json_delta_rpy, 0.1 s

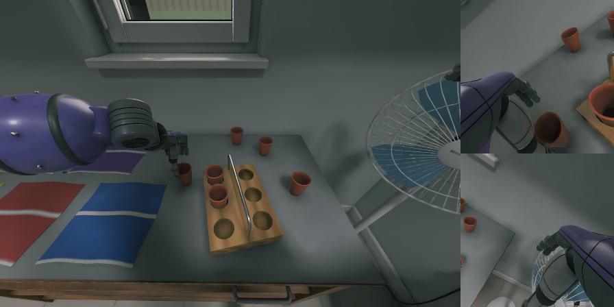R 437 -411 1171, -3 3 -100, 100 -8 -3, 96, tips 15 -12 123, 23 106 124, 6 106 125, -10 40 66. L 530 157 907, 0 0 -100, -100 1 0, 76, tips 15 -1 125, 23 -92 125, 6 -92 125, -10 -40 66. Base. Head 0 42. Camera 189 0 1247, 74 0 -67, 0 -100 0

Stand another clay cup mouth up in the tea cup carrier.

{"right": {"position": {"x": -0.1, "y": -3.6, "z": -29.1}, "rotation": {"roll": 0.6, "pitch": 1.2, "yaw": -1.0}}}
